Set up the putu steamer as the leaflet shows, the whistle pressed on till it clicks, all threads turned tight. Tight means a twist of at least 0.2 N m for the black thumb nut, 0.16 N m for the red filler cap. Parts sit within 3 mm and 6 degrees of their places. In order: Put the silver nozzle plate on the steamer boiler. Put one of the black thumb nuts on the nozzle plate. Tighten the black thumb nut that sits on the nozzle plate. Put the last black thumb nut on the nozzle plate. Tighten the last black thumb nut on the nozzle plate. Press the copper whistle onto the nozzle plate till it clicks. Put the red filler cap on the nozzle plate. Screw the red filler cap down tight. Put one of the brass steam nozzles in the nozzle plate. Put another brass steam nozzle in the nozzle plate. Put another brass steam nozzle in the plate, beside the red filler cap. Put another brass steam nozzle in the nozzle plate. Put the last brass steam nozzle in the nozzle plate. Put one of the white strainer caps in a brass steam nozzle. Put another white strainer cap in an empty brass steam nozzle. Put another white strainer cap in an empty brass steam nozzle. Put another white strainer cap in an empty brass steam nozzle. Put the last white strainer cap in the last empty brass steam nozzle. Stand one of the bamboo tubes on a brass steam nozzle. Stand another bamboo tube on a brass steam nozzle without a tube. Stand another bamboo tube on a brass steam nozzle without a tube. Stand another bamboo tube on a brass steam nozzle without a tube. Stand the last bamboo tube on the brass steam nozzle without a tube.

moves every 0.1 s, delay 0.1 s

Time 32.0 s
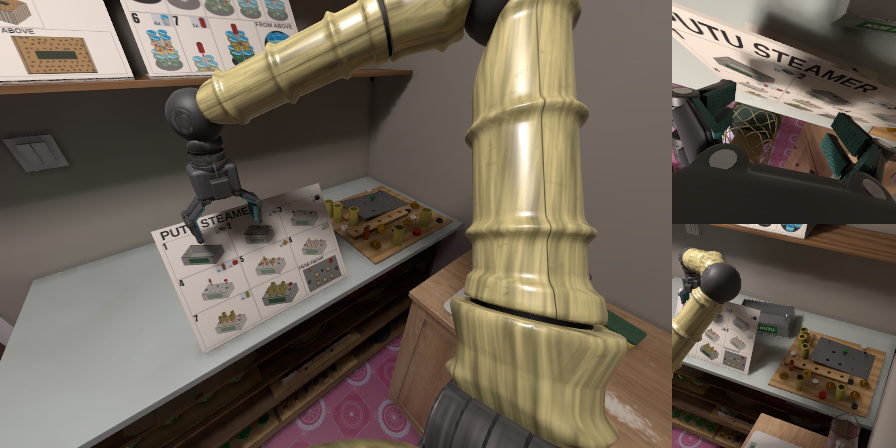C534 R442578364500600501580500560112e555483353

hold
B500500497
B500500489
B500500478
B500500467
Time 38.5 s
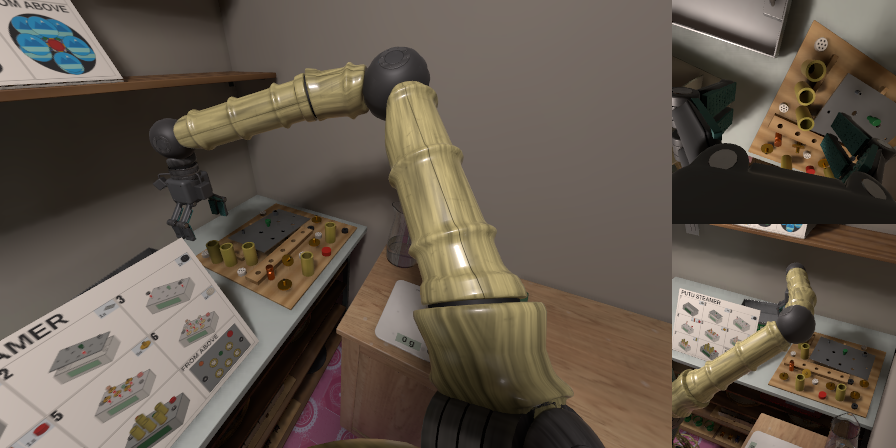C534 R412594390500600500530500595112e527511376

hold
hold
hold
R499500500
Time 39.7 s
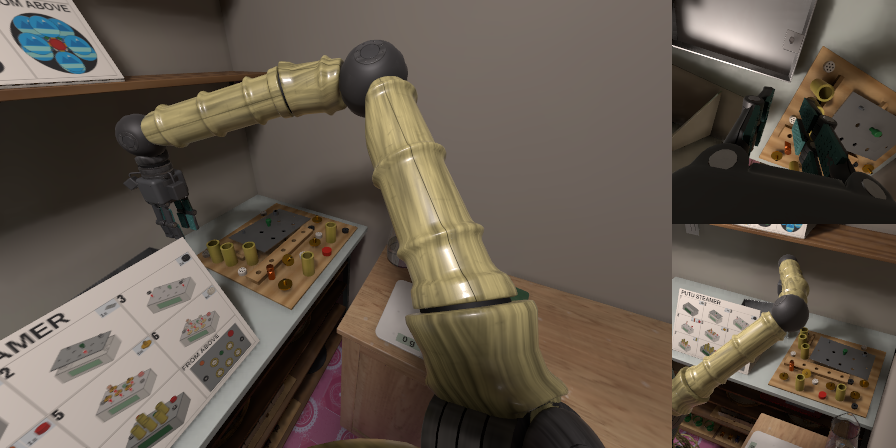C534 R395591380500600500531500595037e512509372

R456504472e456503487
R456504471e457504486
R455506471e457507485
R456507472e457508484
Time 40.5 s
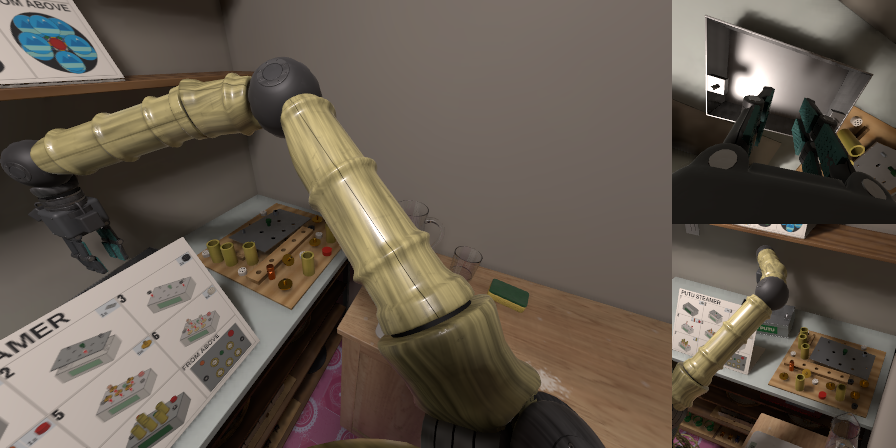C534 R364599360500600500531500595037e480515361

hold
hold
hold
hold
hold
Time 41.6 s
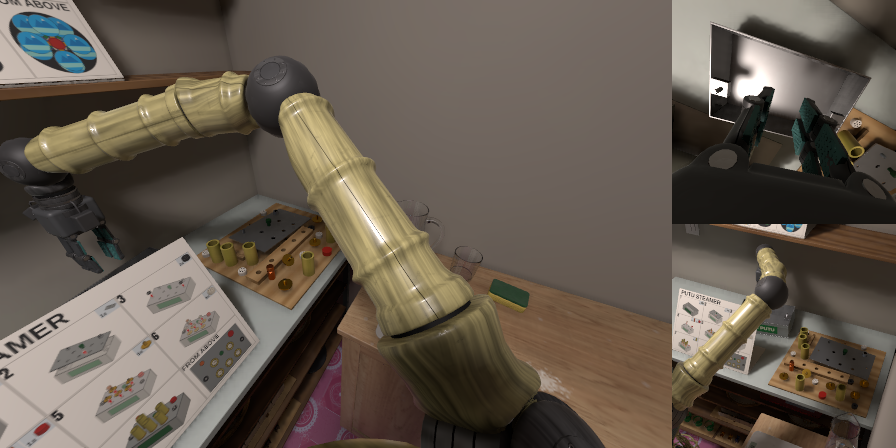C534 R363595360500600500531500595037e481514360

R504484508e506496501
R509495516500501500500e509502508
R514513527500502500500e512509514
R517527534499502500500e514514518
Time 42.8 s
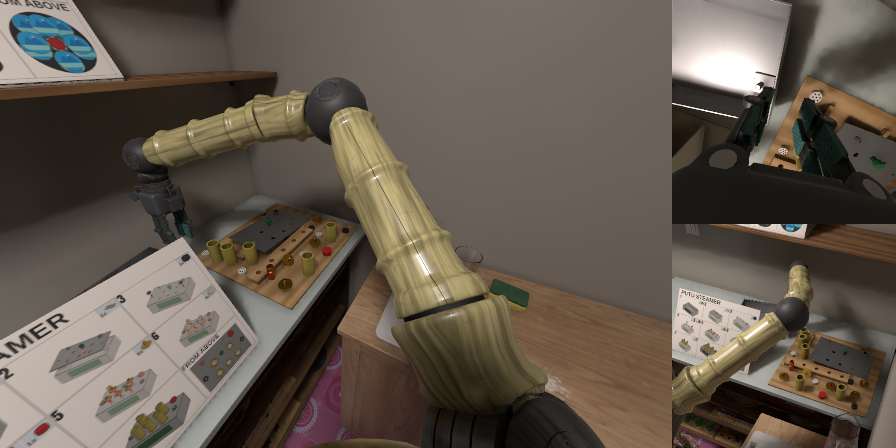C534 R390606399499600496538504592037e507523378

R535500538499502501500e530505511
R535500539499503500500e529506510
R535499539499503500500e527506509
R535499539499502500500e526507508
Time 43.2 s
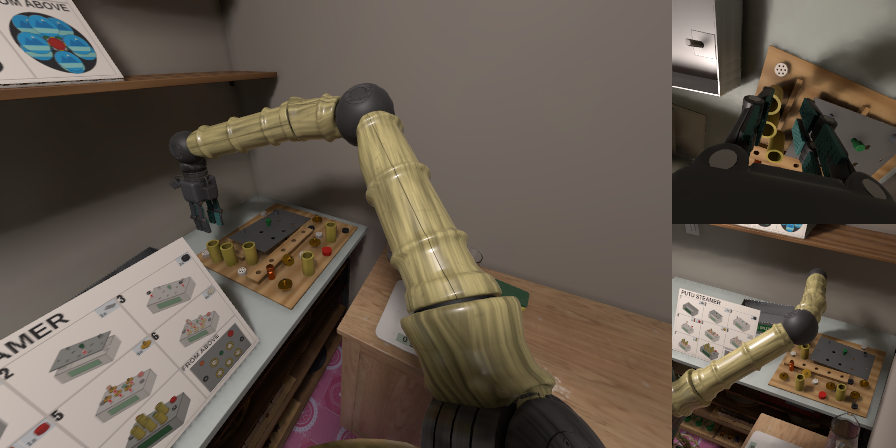C534 R404606414497600495541505591037e517525382

R535499538499502500500e524507507
R535500539500502500500e523508507
R535500538500502500500e522508506
R535501538499502500500e520509506
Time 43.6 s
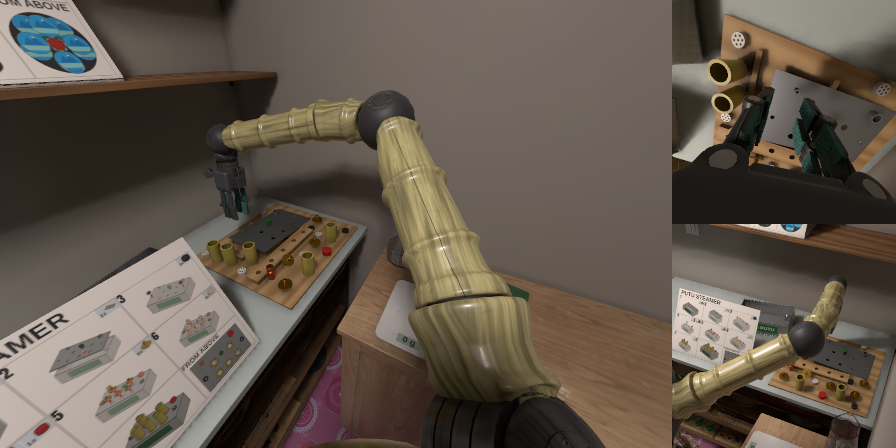C534 R421606434497600494544507589037e530529386

R534505537499502500500e517511506
R531512534500502500500e514513506
R520521522e509514506
R509525509
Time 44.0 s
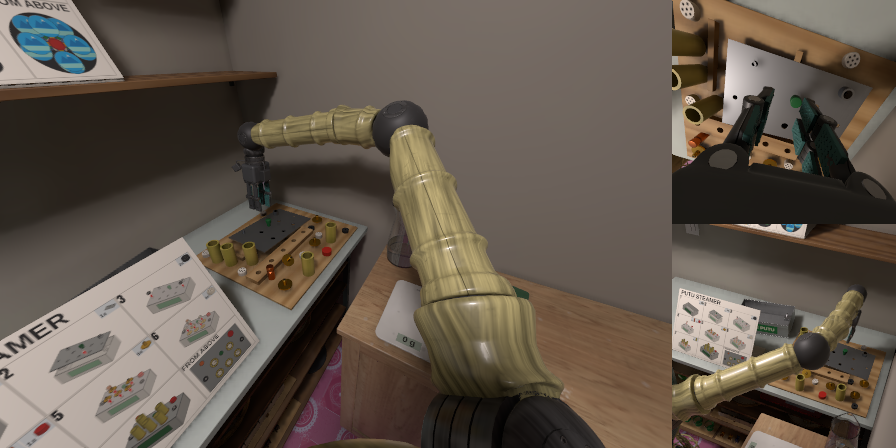C534 R436610449496600492547509588037e536535389

R502517501
R500506499
hold
hold
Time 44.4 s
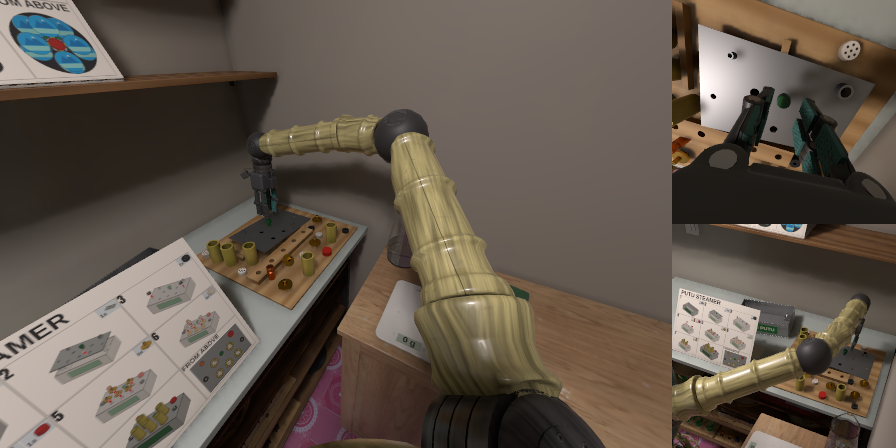C534 R437616451496600493547508588037e537537389

hold
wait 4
R499499499
hold
hold
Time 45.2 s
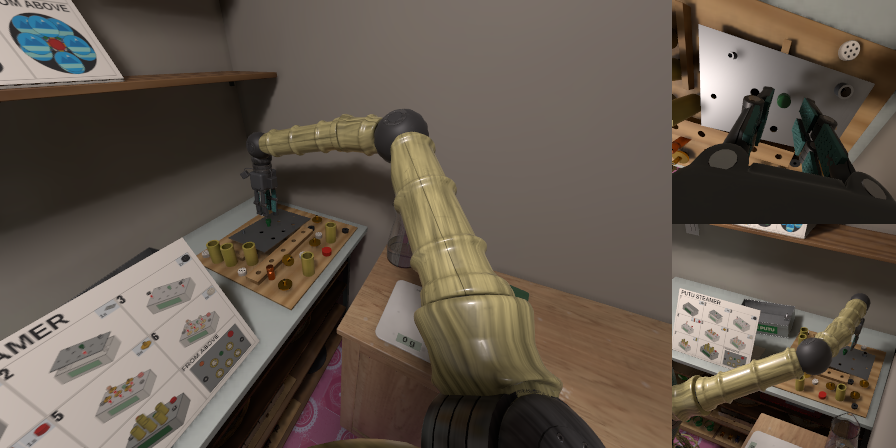C534 R437616451496600493547508588037e537536389

hold
R499508499
R498518498
R498523497
R499523497499500499500
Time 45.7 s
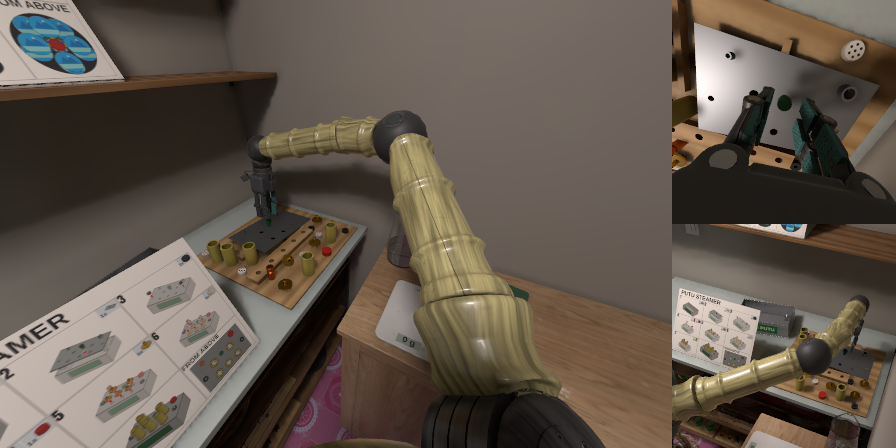C534 R436620450496600493547508588037e536538390

R500519497
R499513499e501509502
R499506499e503506501
R500502499
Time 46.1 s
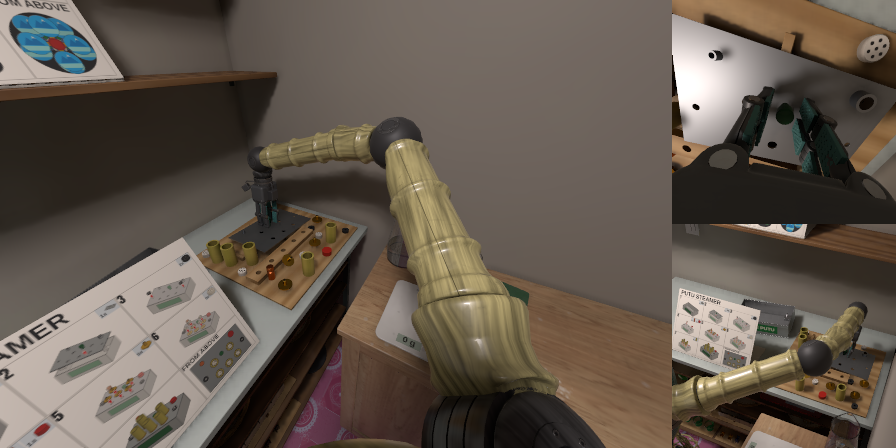C534 R436628450497600492547509588037e535541391

hold
R500499499501500500464
hold
hold
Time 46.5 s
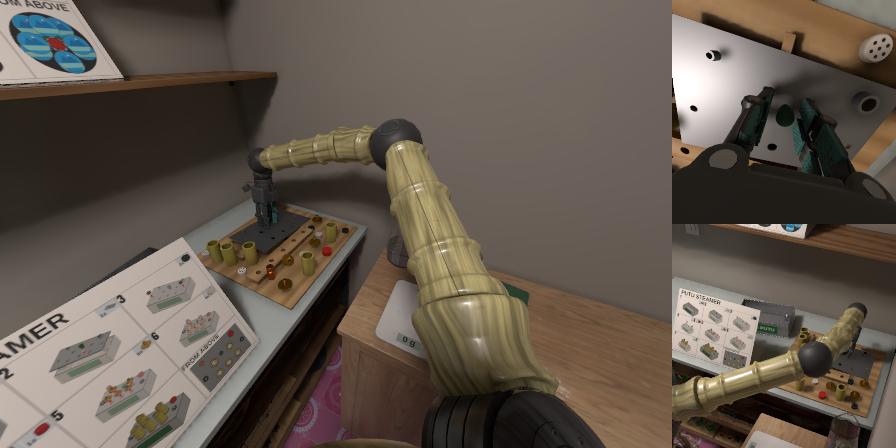C534 R436629449497600492547508588036e535542391

hold
hold
hold
R499494500
R499487500
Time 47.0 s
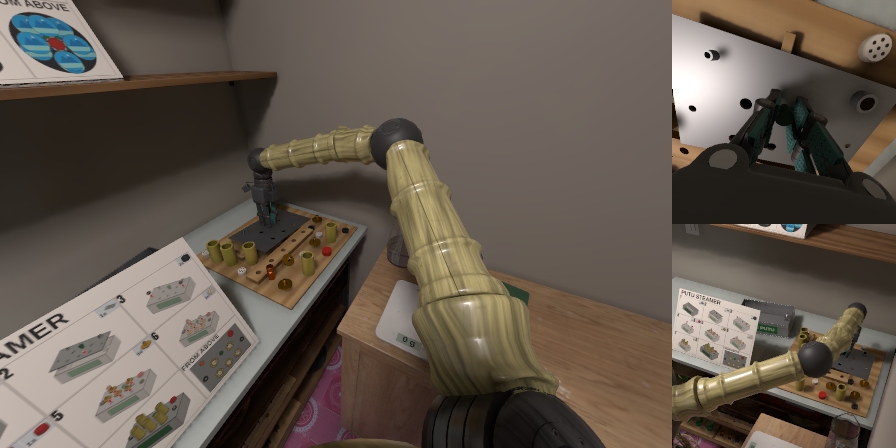C534 R436629449497600493547508588019e535541391

R500480500
R499474498
R496466495
R491463489e498485495
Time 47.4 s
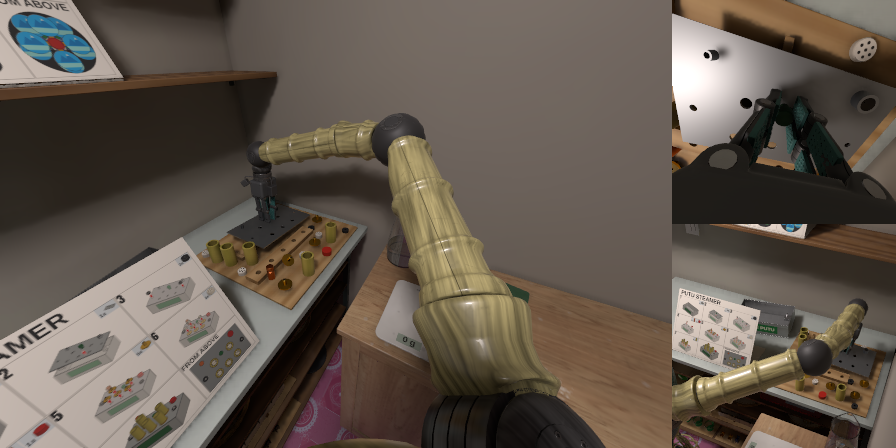C534 R436622449497600493547508588019e536538390

R481467478500499500500
R473475467500498499500
R468480462501498499500e483484492
R466482460501497499500e483486492
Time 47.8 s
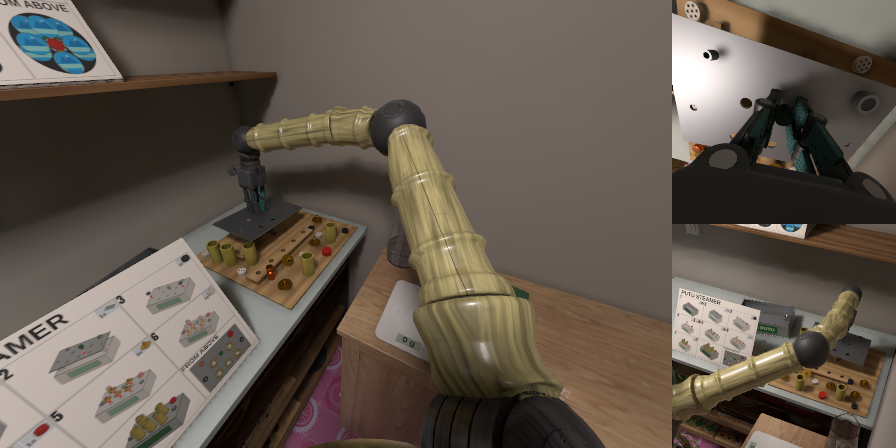C534 R428609440497600493546508589019e533531387

R466485460501497500500e480487492
R466487460501498500500e478487491
R466491458501498499500e476489491
R465493458501497499500
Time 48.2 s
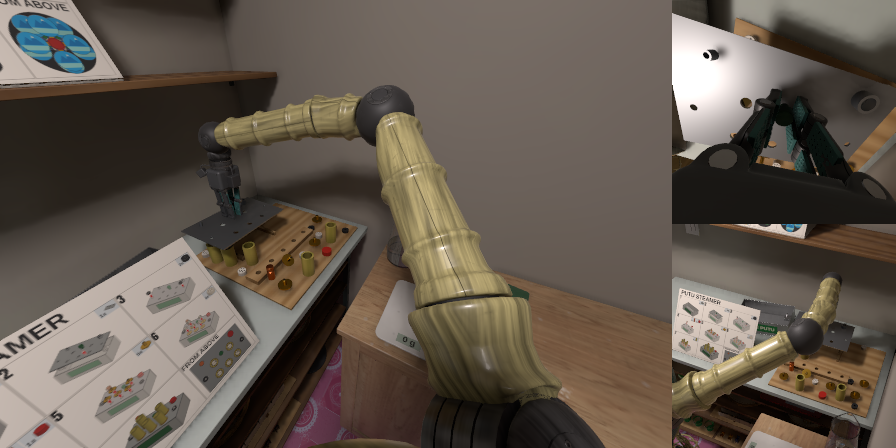C534 R414603423498600495543505590019e524525383

R465495459501497500500
R465496459501497500500e473493489
R466497458501497500500e471494489
R466498457500497499500e469495488
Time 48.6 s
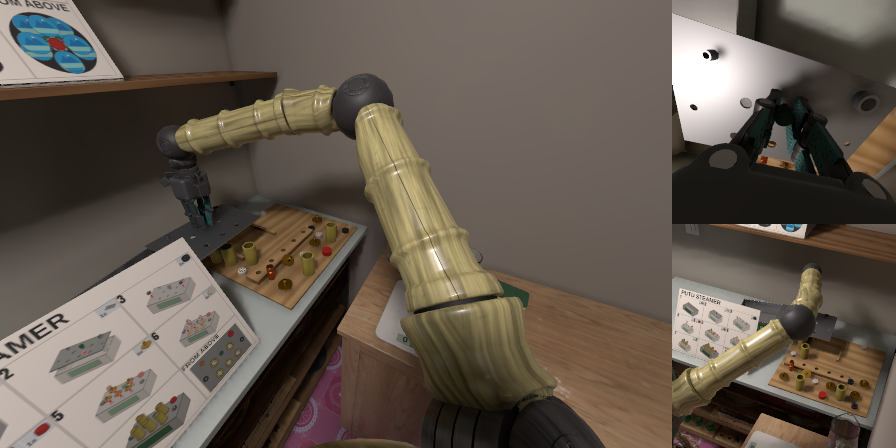C534 R396601403499600497538503592019e509519377

R465498458501498499500e468495487
R465498459501498500500
R466498459501497500500
R466498458501497500500e467498483
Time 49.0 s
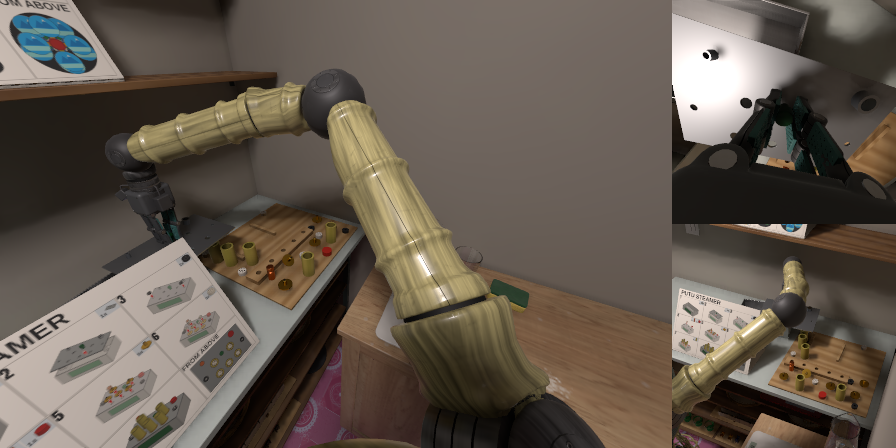C534 R381601384500600499535501594019e495517370

R466498459501498500500e467500483
R468499462501498500500e468499482
R473501468e472500484
R479504474500499500500e477503488
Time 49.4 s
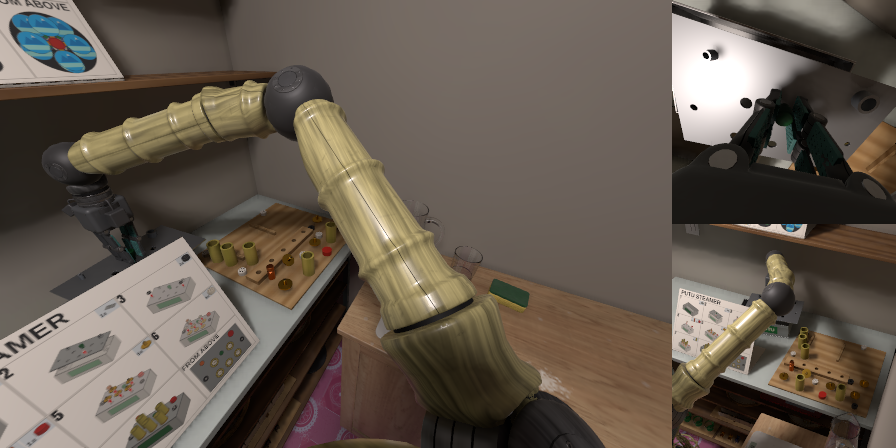C534 R366601367500600500532499595019e481517363

R487508483500499500500e485505493
R494510492
R498506497
hold
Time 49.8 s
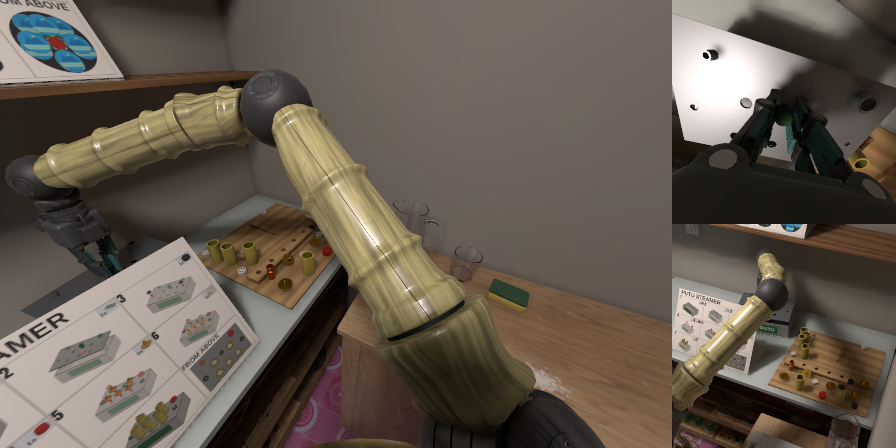C534 R361605361500600501531499595019e477519361

hold
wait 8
R501498499
hold
hold
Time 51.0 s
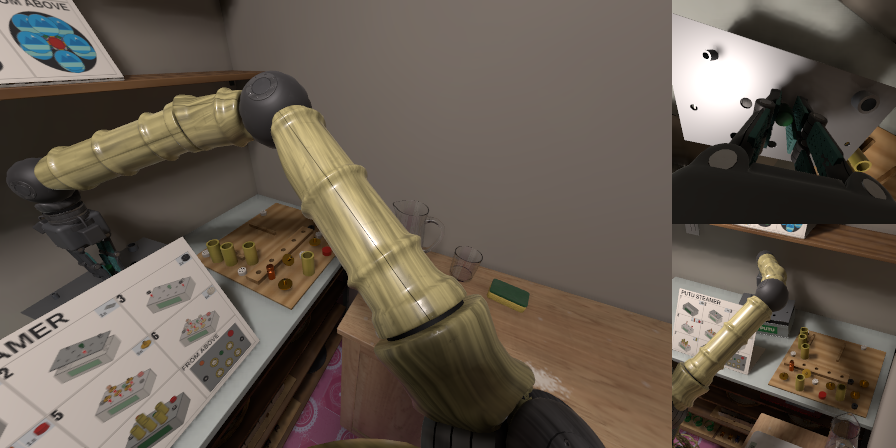C534 R361606361500600501531499595019e477519361

R500498500500500499500
hold
R500499500500500499500
R501499500499500496500
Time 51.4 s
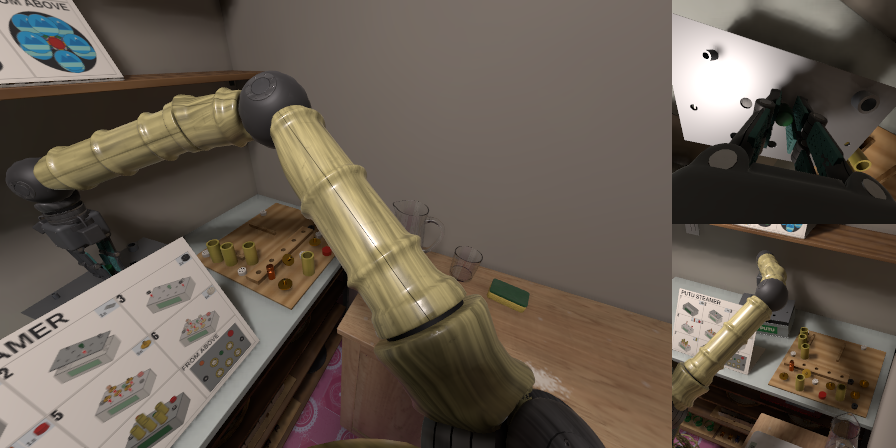C534 R361605361501600501531499595019e477519361

R501499500498500493500
R499500499499500495500
R499501499
R501501499
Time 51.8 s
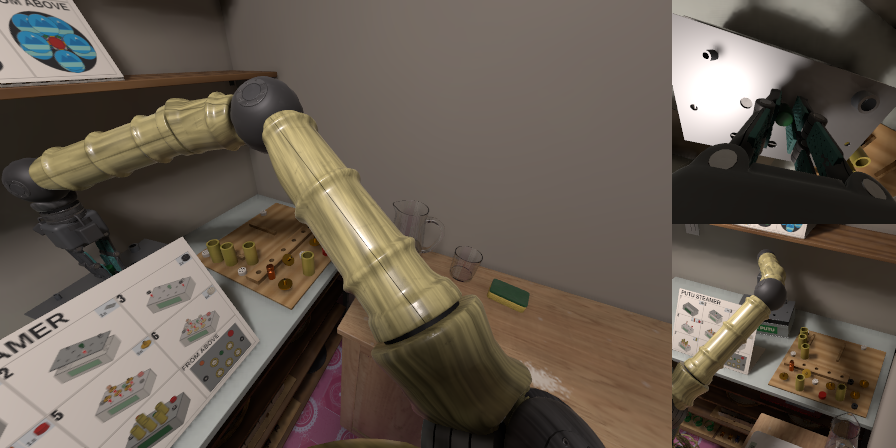C534 R361606361508600499531499595019e473521359

R501502500
R500503500
R500504499500500499500
R501503499
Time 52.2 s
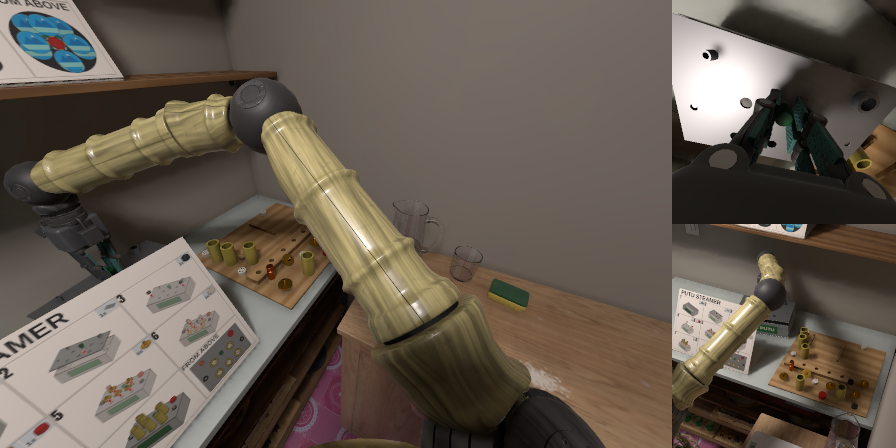C534 R361608361507600499531499595019e473521359

R500503499
R500503500
R500503499
R501503499
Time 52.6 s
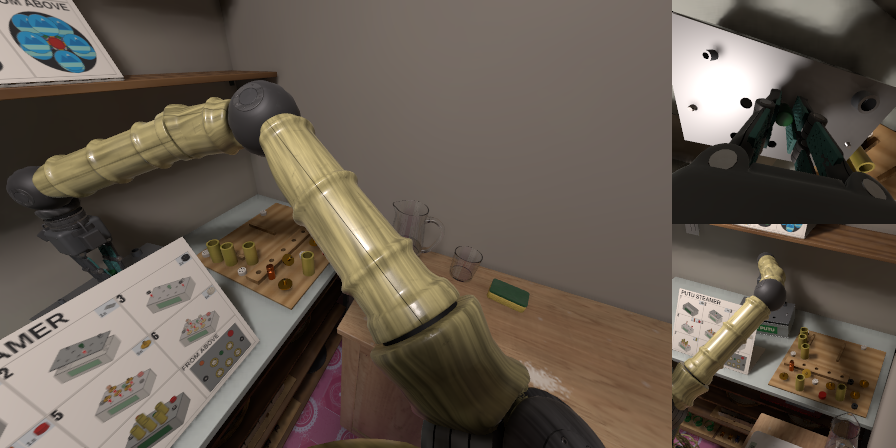C534 R361610361508600499531498595019e472522360

R501503499
R500503500
R500503500e500505503
hold
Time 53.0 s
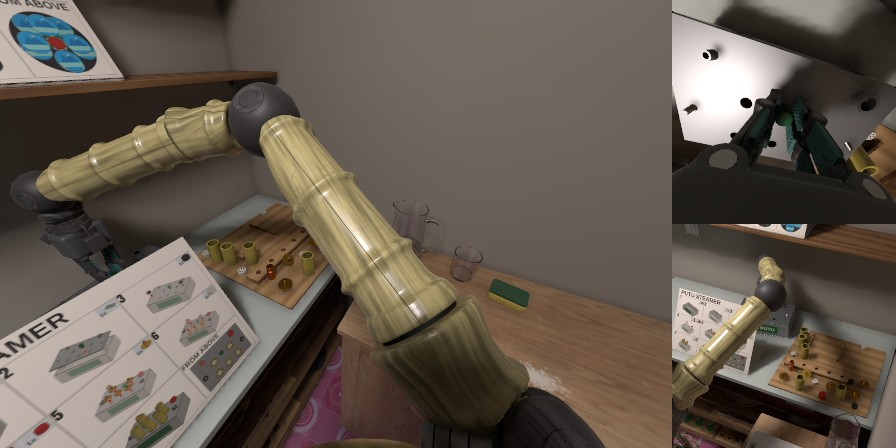C534 R361612361508600499531499595019e472523360

hold
hold
R500501499500500500517
hold
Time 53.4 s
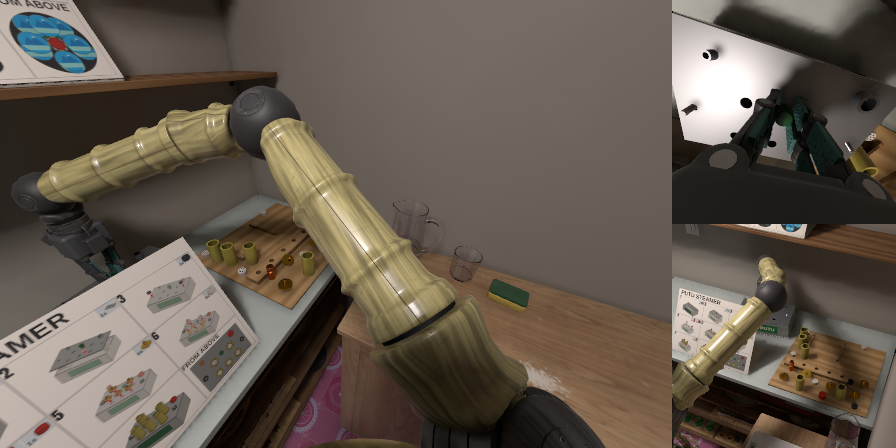C534 R361613361508600499531499595020e472524361

hold
R500500500
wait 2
R500486500
R502473501500500500505
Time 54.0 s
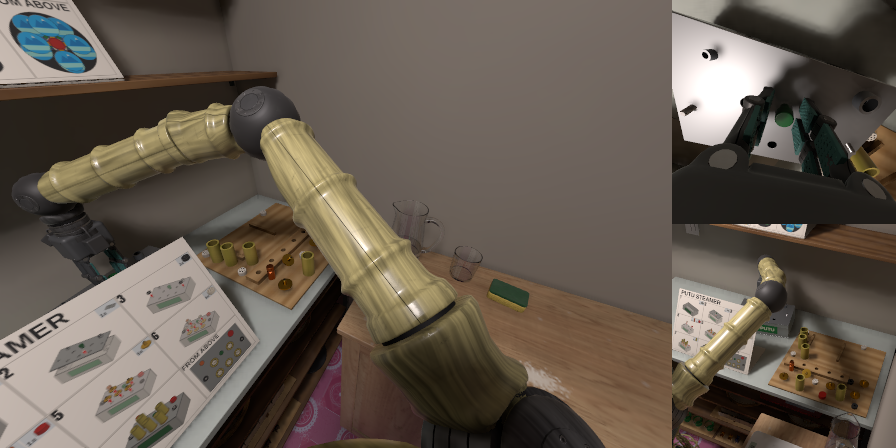C534 R361613361508600499531499595036e472524361

R512472506
R524480513500499500500e526487510
R536490521500498501500e537490518
R545498525e544492521
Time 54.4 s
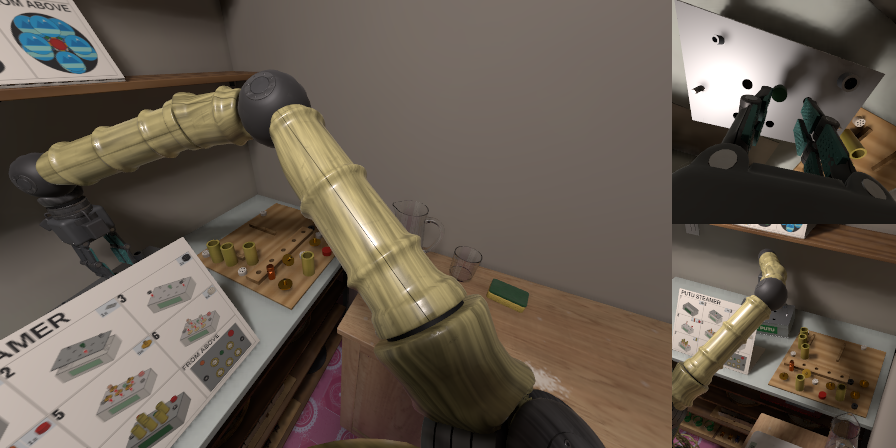C534 R367603364508600499530498595041e479518362

R549501526500498500500e546494521
R548501526499497500500
R548502526499497500500
R549502527500497500500e547498516
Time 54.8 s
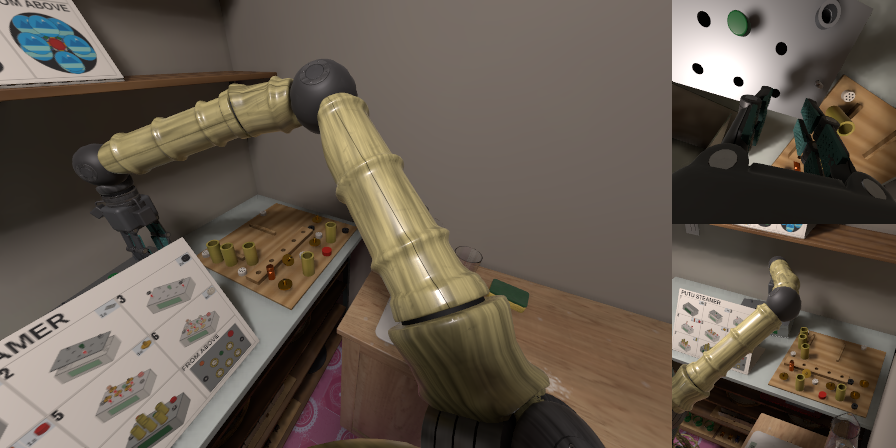C534 R387603375506600499527499596041e499515371

R549501526500497500500e548501515
R548502526500497500500e548502513
R548502526500497500500e547503511
R548501527500497500500e547503509
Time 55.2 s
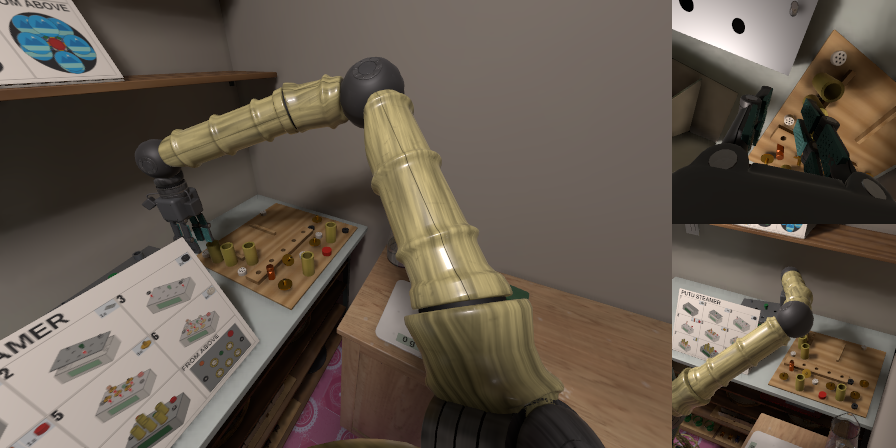C534 R411604388505600500522499598041e526515378

R548501526500497500500e547505507
R548502526500497500500e547506506
R548502526500497500500e547507504
R547502526500497500500e546509503
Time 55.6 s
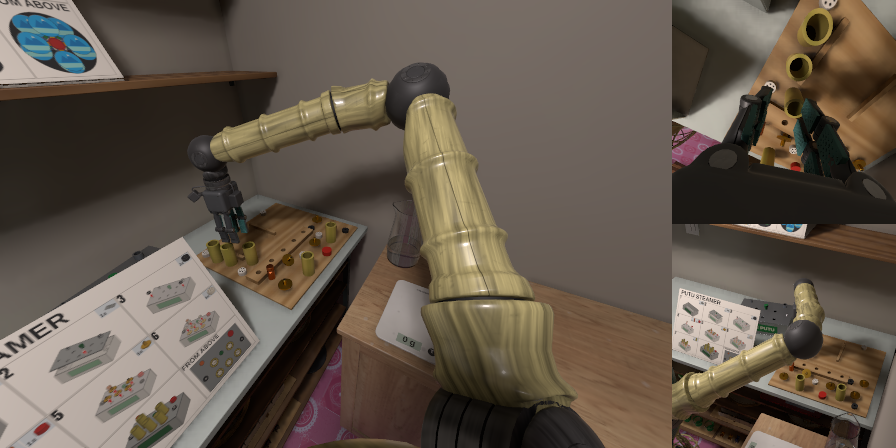C534 R432605400504600500517500598041e547518381

R548502526500497500500e545510501
R548501526500497500500e545510499
R548501526500497500500e545512498
R547502526500497500500e544513497
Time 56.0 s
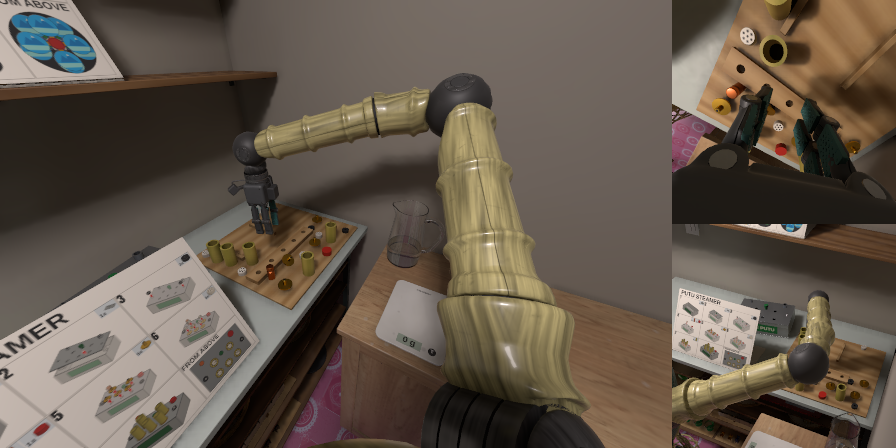C534 R451606410503600500513500599041e562521381

R547501526500497500500e542514496
R548501526500498500500e541515495
R548502526501498500500e539516494
R547502526501497500500e537517493
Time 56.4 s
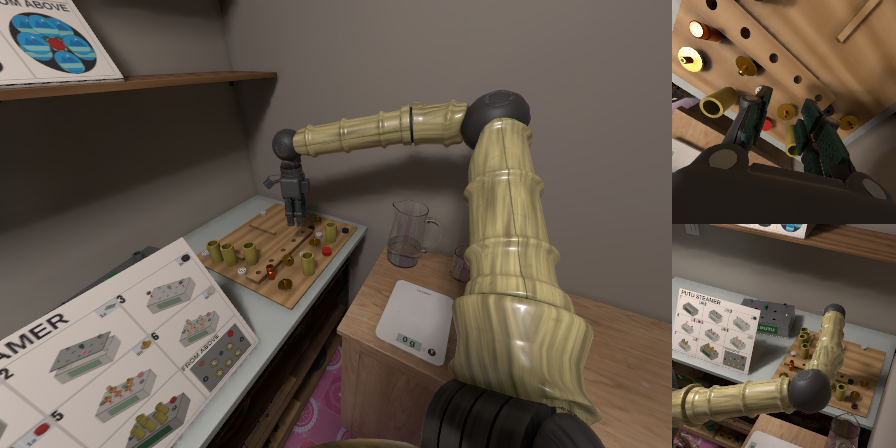C534 R473607422501600500509500600041e581528380

R547502526500497500500
R548501526500498500500
R548501526501498500500
R545504524500498500500e528519492
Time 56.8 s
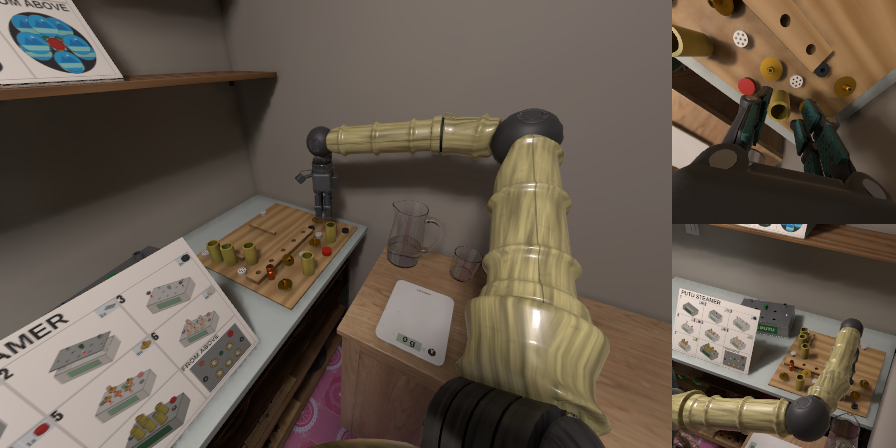C534 R497608435500600500505500600041e601537375

R535510520500498500500
R524515514
R511510507
hold
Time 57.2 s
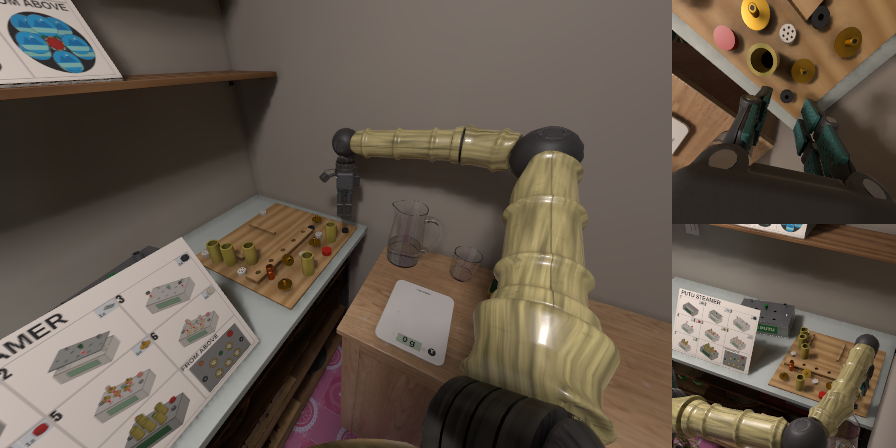C534 R510612442499600499502501600041e607542373

R499498498
hold
hold
hold
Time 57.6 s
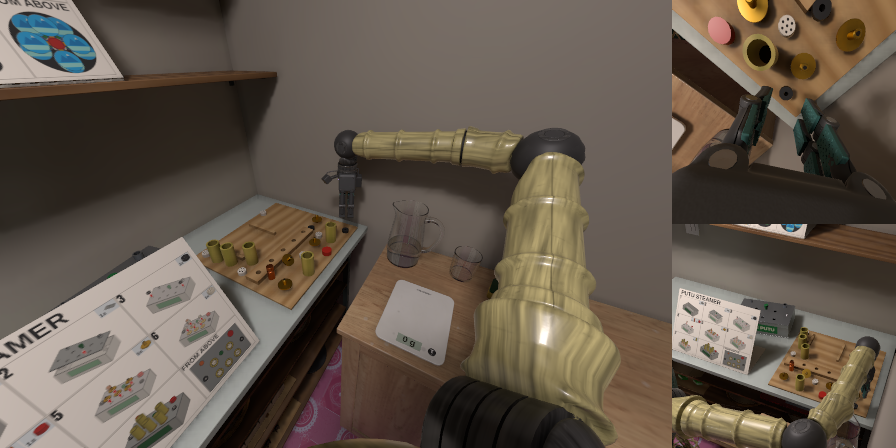C534 R511613443500600500502500600041e608543374

hold
hold
hold
hold
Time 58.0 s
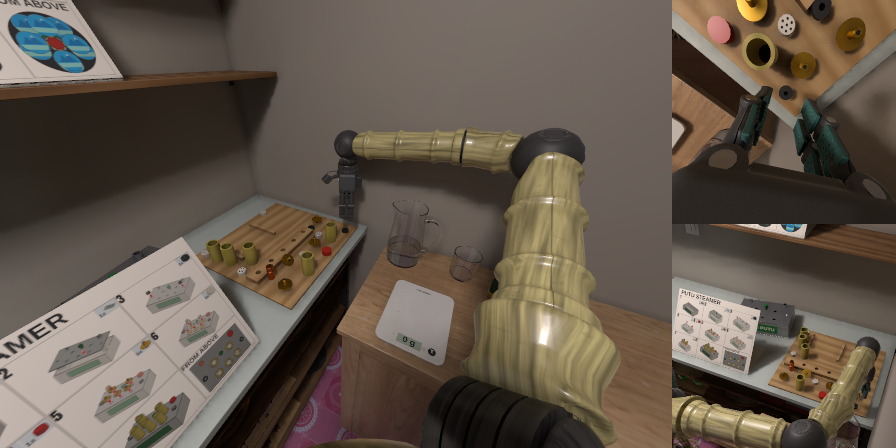C534 R511613443500600500502500600041e607543373

hold
R498499500
hold
hold
R500500499
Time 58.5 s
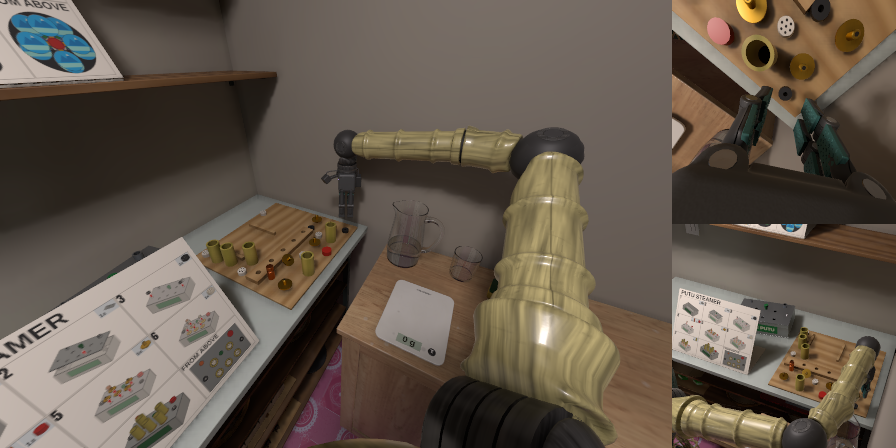C534 R511613443500600500502500600041e607542374

hold
R500501499
R500508500
R500518501
R500526501
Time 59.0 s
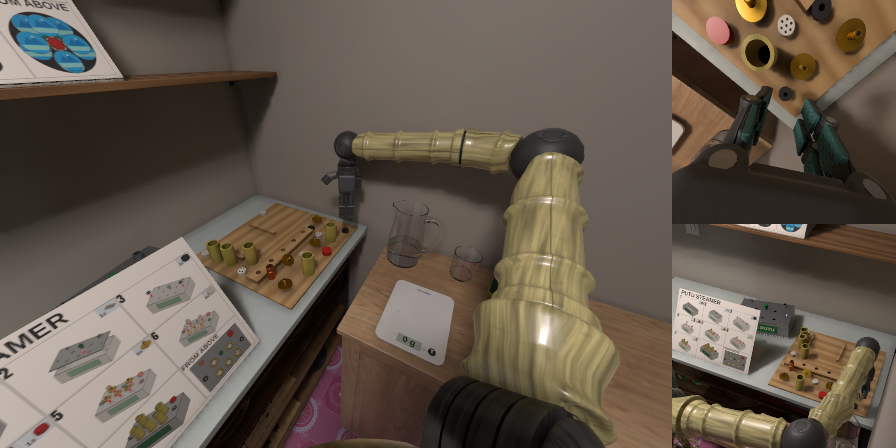C534 R511614443500600500502500600041e607543374

R500529500e500511504
R500528499
R500526499
R500519499
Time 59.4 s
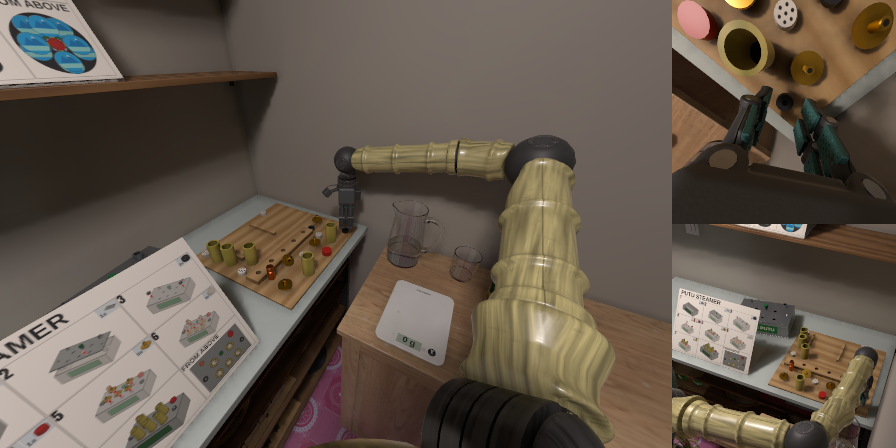C534 R511627443500600500502500600041e606547375

R500514499
hold
R499501500
hold
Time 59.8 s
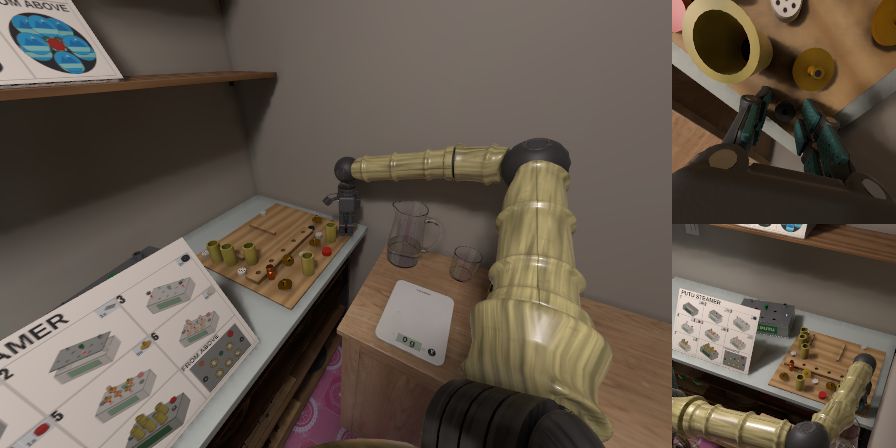C534 R511634443500600500502500600041e606548376

R499499499500500500460
hold
hold
hold
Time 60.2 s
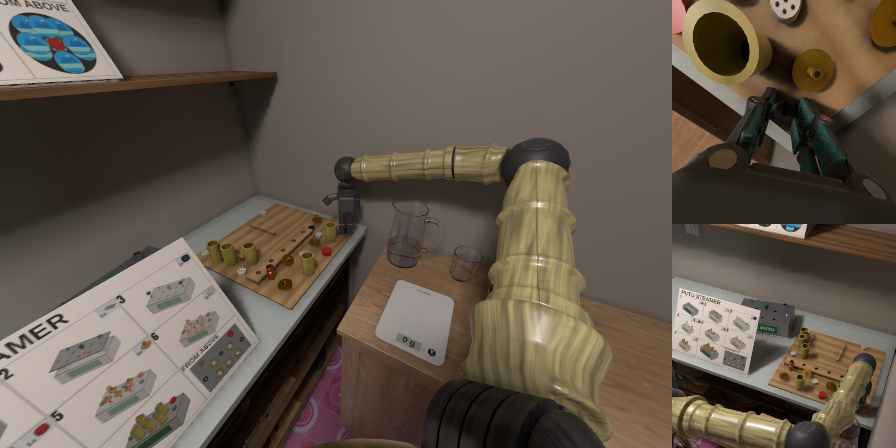C534 R511634444500600500502500600022e606548376

hold
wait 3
R500488499
R500475499
R498462498e503493496
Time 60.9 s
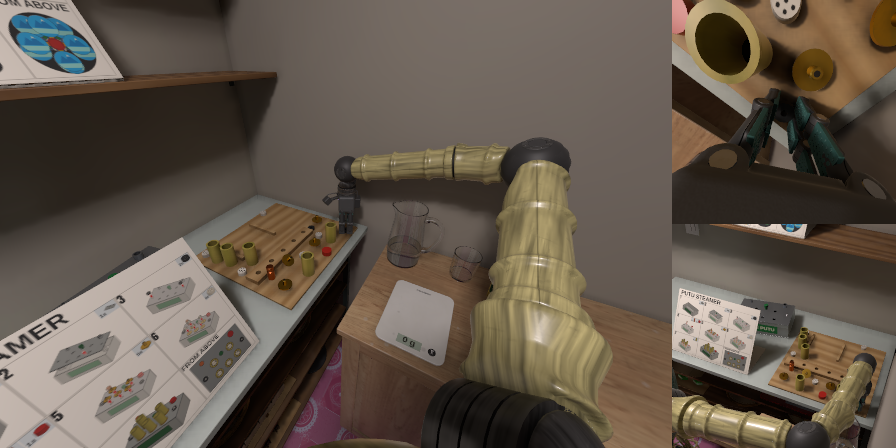C534 R511630443500600500502500600022e606547375

R494456496500498500500
R483457489500493500500
R472463481500489499500
R462476474500487499500
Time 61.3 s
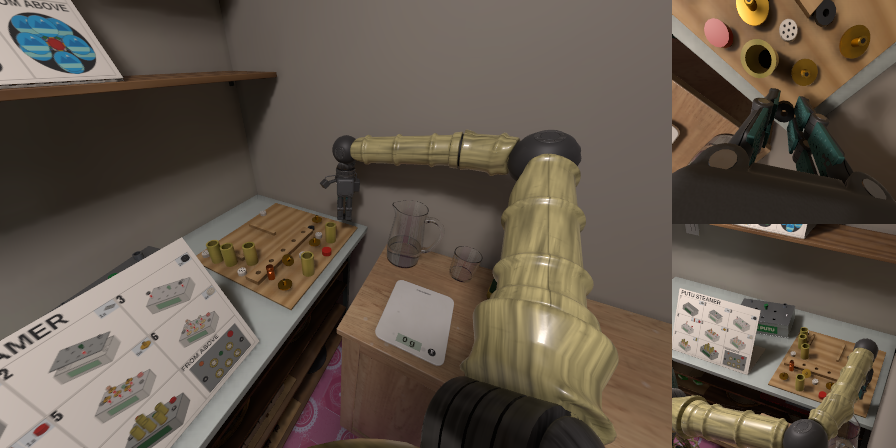C534 R507614441499600500498500600022e606543374

R456489470500486500500e477486507
R455496469500486500500e476490508
R456498469499485500500e472489509
R455498468499485501500e472488508
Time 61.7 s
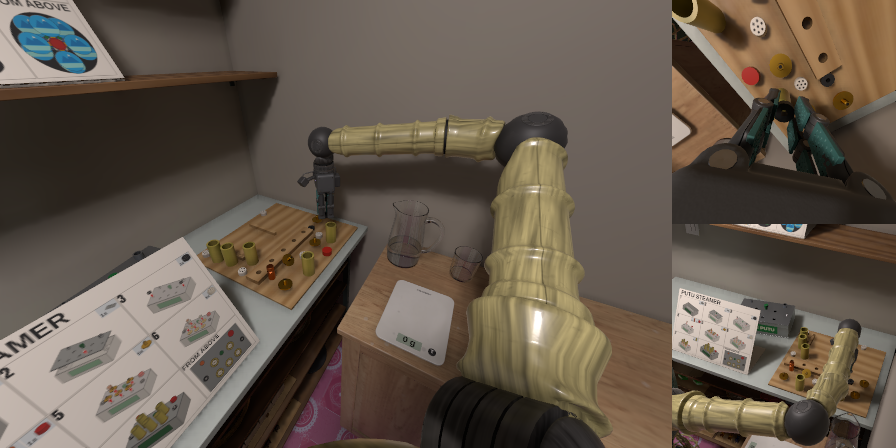C534 R490607429501600501477499597022e596535377

R454498468500484501500e470488508
R455499468500483501500e468489507
R455499469499483501500e466489507
R455498469499483501500e464490507
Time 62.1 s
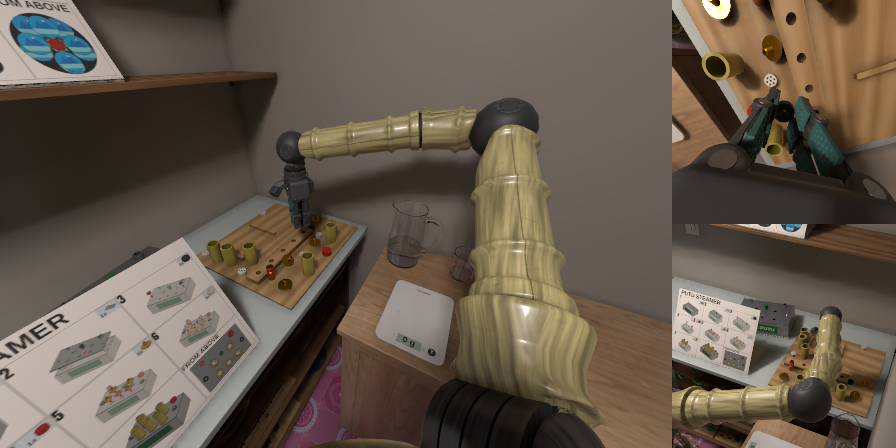C534 R470607415501600501454500589022e582529380

R455498468500483501500e463491506
R454499468500482501500e462492505
R455499468500482501500e460493504
R455498469500482500500e460494504
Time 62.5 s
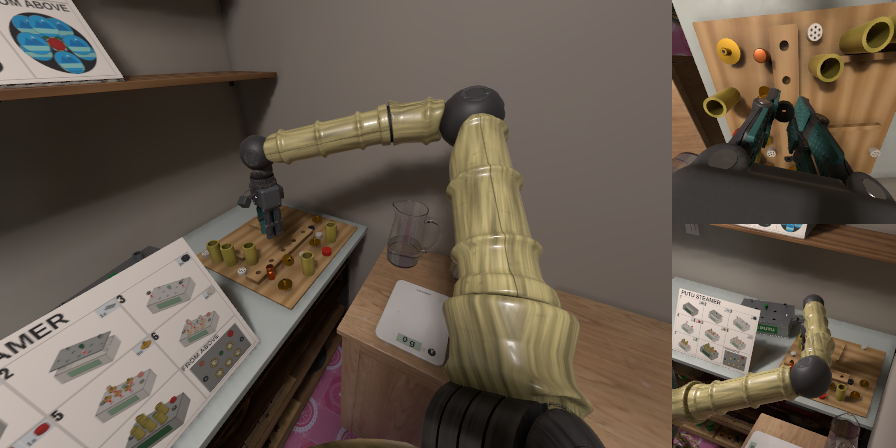C534 R448606400500600500430500571022e561524383

R455498469499482500500e459496503
R455498469499482501500e458496501
R455499468500481501500e458497500
R456498468500482501500e458498499
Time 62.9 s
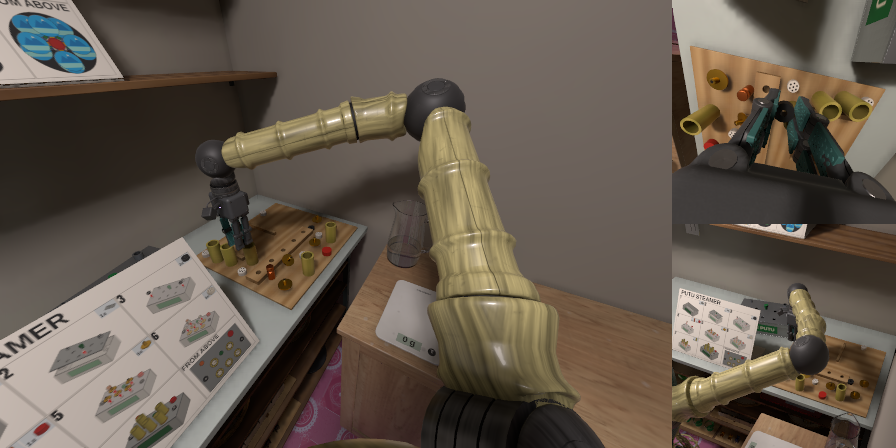C534 R431605388501600500415501552022e547522383

R456498467500482501500e457499497
R457499467500482501500e457500496
R457498467500482501500e457500494
R458498466500483501500e457501493
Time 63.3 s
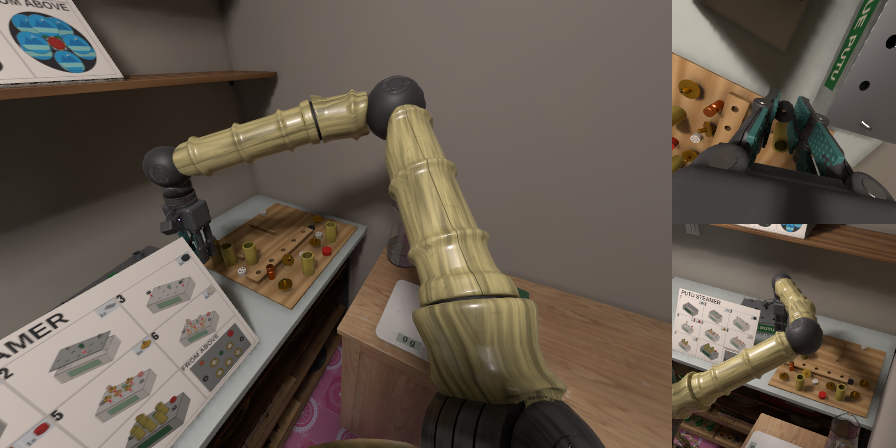C534 R411605374500600500403500526022e527521382

R459498465500484500500e457502492
R458498464499484501500e457502490
R459499465499484501500e458503488
R459498465500484501500e458504486
